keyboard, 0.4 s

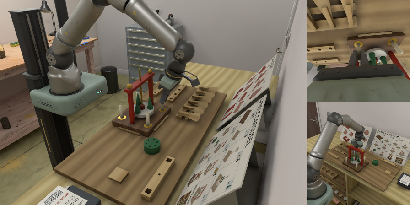R 34 434 814, -29 94 19, -48 3 -88, 11. Base. Camera 1381, -1 48 88, 100 1 0

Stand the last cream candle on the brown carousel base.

> f10 x11
